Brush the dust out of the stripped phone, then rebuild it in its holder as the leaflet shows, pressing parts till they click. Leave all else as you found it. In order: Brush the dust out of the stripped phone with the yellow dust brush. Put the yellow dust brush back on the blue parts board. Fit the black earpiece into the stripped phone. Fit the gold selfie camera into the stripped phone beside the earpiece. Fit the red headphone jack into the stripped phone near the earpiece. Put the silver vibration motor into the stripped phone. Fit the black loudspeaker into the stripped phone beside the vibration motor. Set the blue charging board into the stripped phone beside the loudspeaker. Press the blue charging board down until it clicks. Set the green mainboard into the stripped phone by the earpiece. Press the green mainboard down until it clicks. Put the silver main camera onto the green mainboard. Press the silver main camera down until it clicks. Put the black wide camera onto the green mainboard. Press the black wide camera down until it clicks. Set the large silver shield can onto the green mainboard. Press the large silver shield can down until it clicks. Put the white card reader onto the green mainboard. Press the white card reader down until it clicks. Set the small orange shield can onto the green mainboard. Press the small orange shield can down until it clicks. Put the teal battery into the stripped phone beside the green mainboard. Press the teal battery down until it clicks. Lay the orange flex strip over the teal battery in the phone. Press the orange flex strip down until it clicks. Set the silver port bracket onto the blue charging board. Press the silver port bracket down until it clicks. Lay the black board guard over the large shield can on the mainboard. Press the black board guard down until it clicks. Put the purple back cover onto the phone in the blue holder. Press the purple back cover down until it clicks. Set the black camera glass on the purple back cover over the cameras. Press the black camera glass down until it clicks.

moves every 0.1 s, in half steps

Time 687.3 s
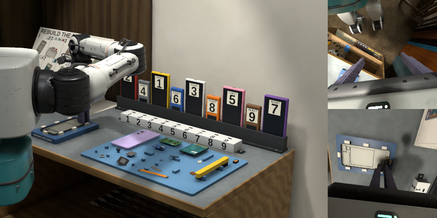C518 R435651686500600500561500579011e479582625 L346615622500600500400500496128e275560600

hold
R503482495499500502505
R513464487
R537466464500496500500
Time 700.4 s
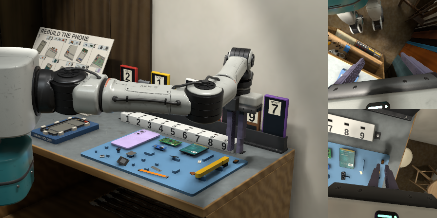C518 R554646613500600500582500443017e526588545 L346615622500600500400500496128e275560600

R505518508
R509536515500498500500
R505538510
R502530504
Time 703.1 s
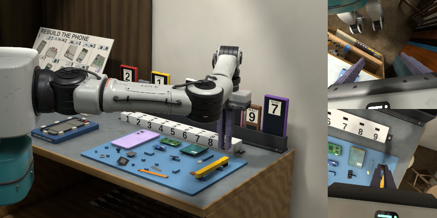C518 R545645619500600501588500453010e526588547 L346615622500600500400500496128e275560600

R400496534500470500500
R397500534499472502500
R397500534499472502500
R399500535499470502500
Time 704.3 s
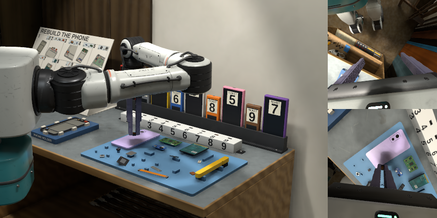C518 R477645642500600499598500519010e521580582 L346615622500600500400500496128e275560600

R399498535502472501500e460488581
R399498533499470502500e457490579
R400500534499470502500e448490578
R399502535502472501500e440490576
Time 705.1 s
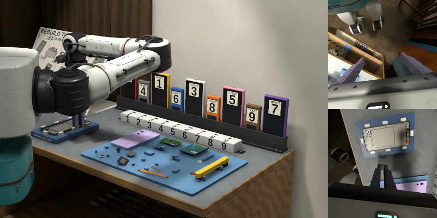C518 R432644658500600500580500560010e494576616 L346615622500600500400500496128e275560600

R399500535502472501500
R400502534502472501500
R412504529502476501500
R430508524502480501500
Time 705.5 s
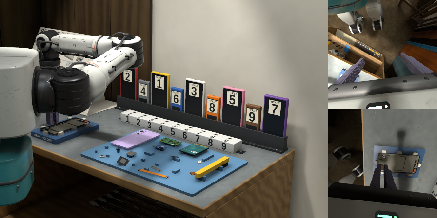C518 R411645665500600500566500575010e475577626 L346615622500600500400500496128e275560600

R460514515502488501500
R483518508502494501500
R495512504
hold
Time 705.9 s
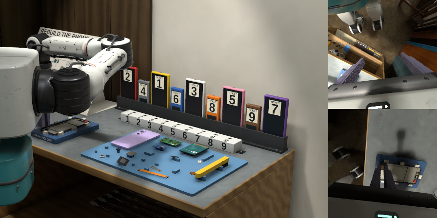C518 R405648667500600500561500579010e469579628 L346615622500600500400500496128e275560600

hold
hold
R500508500
R500514500
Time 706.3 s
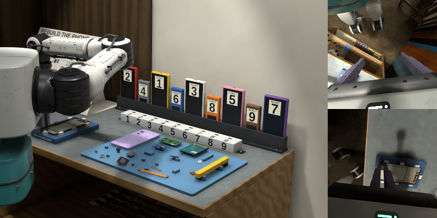C518 R405649667500600500561500579010e469579628 L346615622500600500400500496128e275560600

R501514498
R500510500
hold
hold
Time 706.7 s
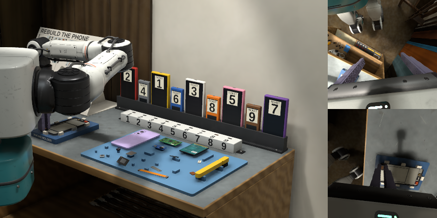C518 R405651667500600500561500579010e469580628 L346615622500600500400500496128e275560600

R500500500
hold
R500500500500500500504
hold
R500498500
R500492500e497490501
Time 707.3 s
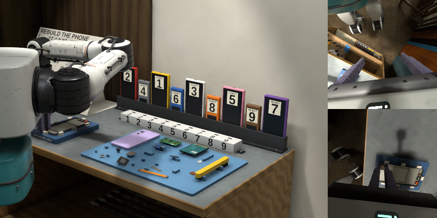C518 R405651667500600500561500579014e469580628 L346615622500600500400500496128e275560600

R502488501e501484498
R508492510e500494500
R514500516
R511506512
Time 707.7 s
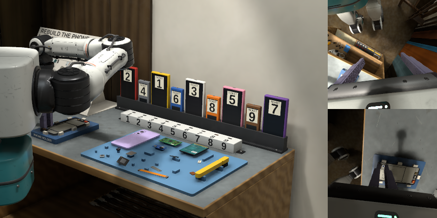C518 R407649669500600500561500579014e470579628 L346615622500600500400500496128e275560600

R505510503
R500510500
R500506500
R500504500
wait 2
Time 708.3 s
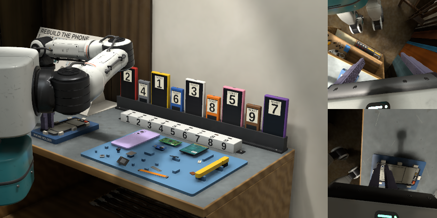C518 R407651669500600500561500579014e470579628 L346615622500600500400500496128e275560600

R504484498
R513466494
R542466486
R573480475
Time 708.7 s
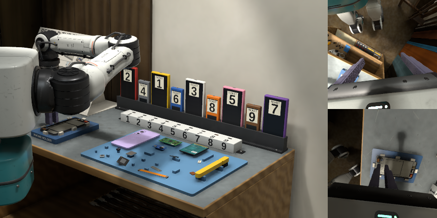C518 R414645667500600501561500579014e474577626 L346615622500600500400500496128e275560600

R589490469
R593496467
R594500465
R594500465
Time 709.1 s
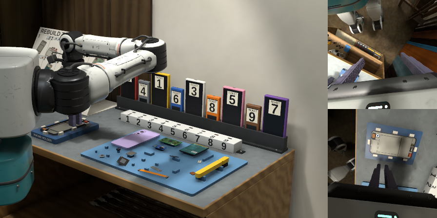C518 R434645659500600501561499579014e493577616 L346615622500600500400500496128e275560600

R595500466
R595500466
R594500465e562502433
R593500467498502499500e557502430
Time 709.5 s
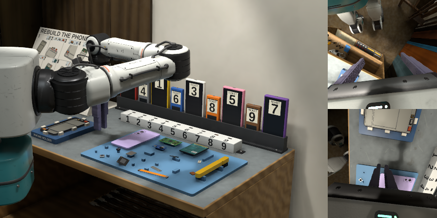C518 R455644652499600501561500579014e509578602 L346615622500600500400500496128e275560600

R593500467e550506430
R595502466
R595500466
R595500466
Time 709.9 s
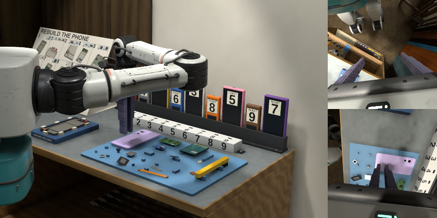C518 R476644644499600501562500579014e519581585 L346615622500600500400500496128e275560600

R594500468
R591500468
R584500468
R572502472
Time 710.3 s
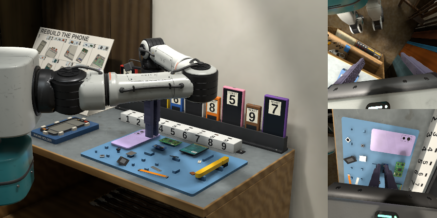C518 R496644637499600500562500579014e525583569 L346615622500600500400500496128e275560600

R550506482
R528508489
R512506496
hold
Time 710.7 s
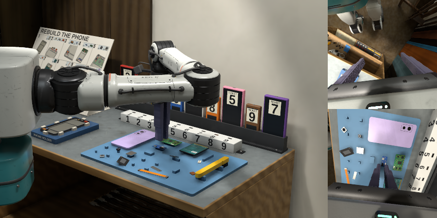C518 R501646635500600500562500579014e525584564 L346615622500600500400500496128e275560600

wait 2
R499500502500500500497
hold
R500506500
R500518500
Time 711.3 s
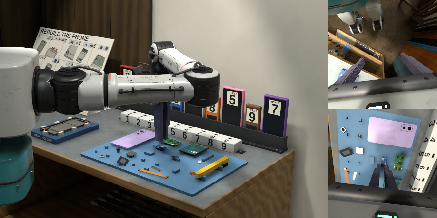C518 R501647635500600500562500579011e525584564 L346615622500600500400500496128e275560600

R500526500
R500528500
R500524500
R500516500
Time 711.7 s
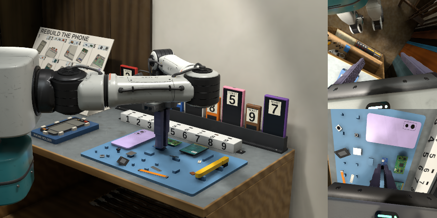C518 R501652635500600500562500579011e525585564 L346615622500600500400500496128e275560600

R500510500
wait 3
R500500500500500500497
hold
hold
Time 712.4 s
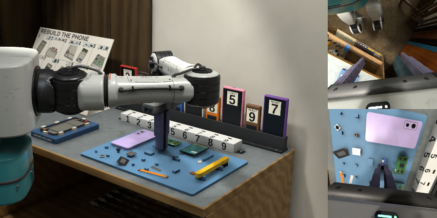C518 R501653635500600500562500579011e525585564 L346615622500600500400500496128e275560600

hold
hold
R500500500500500500497
hold
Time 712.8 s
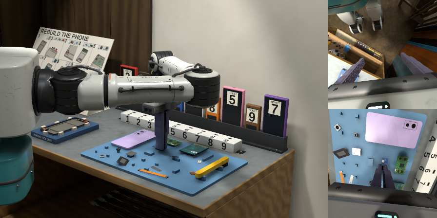C518 R501653635500600500562500579006e525585564 L346615622500600500400500496128e275560600

hold
hold
R500500500500500500507
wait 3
R500500500500500500507
hold
hold
R498482499
R493466503
R467462510
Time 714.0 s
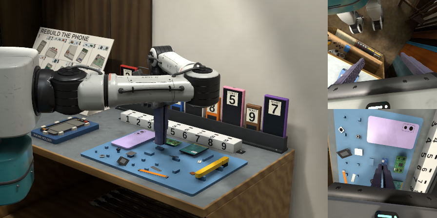C518 R500648635500600500562500578006e525585564 L346615622500600500400500496128e275560600

R439466518
R414478523
R399492528e479482570
R395498530
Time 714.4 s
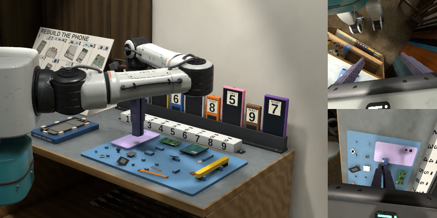C518 R480645641501600500562500578006e522582577 L346615622500600500400500496128e275560600

R395498530
R396500529
R396500529
R395500530
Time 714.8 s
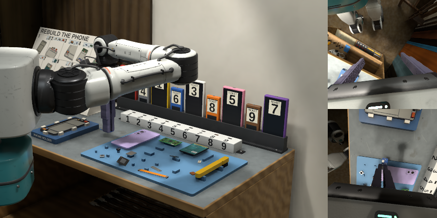C518 R457644648501600500562500579006e514579595 L346615622500600500400500496128e275560600

R395500530e439482577
R396500529
R396500529502498501500
R396500529
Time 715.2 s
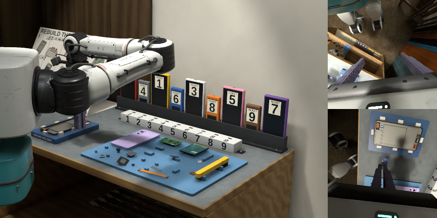C518 R434644654501600500561500579006e499576612 L346615622500600500400500496128e275560600

R398502530
R410506526
R428508520
R456512513
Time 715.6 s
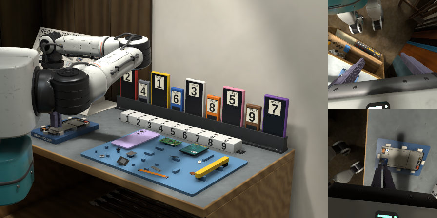C518 R416646659501600500561500579006e482577623 L346615622500600500400500496128e275560600

R481518507
hold
R500504500
hold
hold
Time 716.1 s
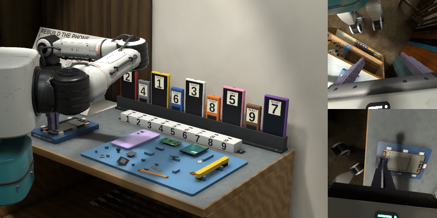C518 R414648660500600500561500579006e480578624 L346615622500600500400500496128e275560600

R500508500
R500514500
R500514500
R500510500
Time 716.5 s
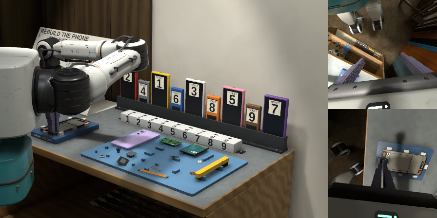C518 R414650660500600500561500579006e480579624 L346615622500600500400500496128e275560600

R500506500
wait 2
R500500500500500500510
R500500500500500500504
R500498500
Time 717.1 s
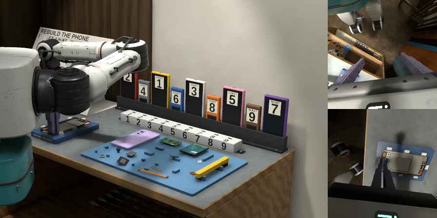C518 R414651660500600500561500579006e480579624 L346615622500600500400500496128e275560600

R500484500
R500472500
R500480500
hold
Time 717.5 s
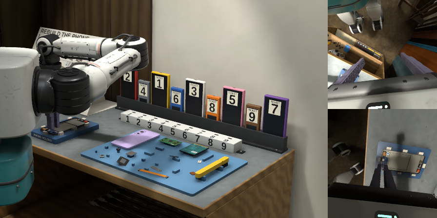C518 R414647660500600500561500579010e480578624 L346615622500600500400500496128e275560600

hold
hold
hold
R500500500500500500490
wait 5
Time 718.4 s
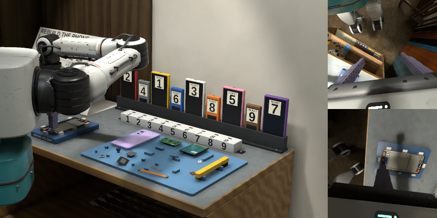C518 R414647660500600500561500579000e480578624 L346615622500600500400500496128e275560600

R498502506
R493508519500496500500
R490514520
R495516508
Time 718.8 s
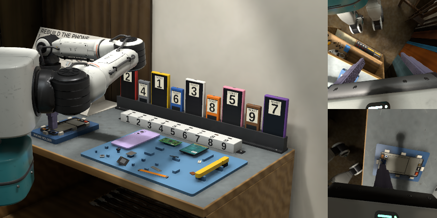C518 R413649663500600500560500580000e478579625 L346615622500600500400500496128e275560600

R499514502
R500510500
R500506500
hold
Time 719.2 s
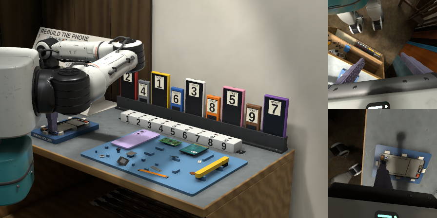C518 R413651663500600500560500580000e478580625 L346615622500600500400500496128e275560600

R500502500
R500502500500502500500
R498502499500504500500
hold
R500506500
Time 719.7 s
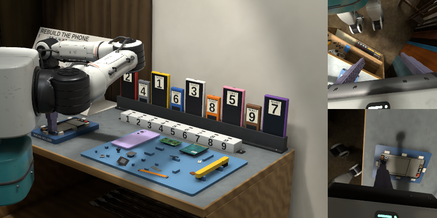C518 R413651663500600500561500579000e478580625 L346615622500600500400500496128e275560600

R500512500
R500520500
R500526500
R501530498
hold
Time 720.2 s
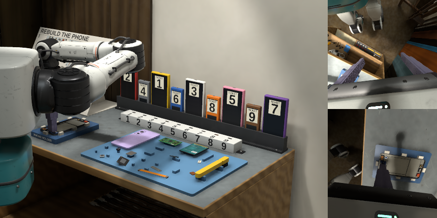C518 R413651663500600501561499579000e478580625 L346615621500600501400500496128e275560600

R501522498
R501510498
R501504498
hold
hold
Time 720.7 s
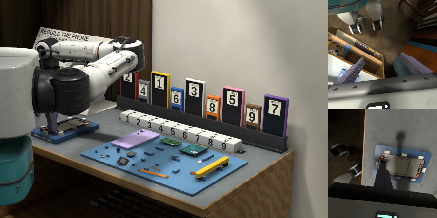C518 R413651663500600500561500579000e478580625 L346615622500600500400500496128e275560600

R500504500
R501502498
hold
R499502497
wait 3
R498502496
hold
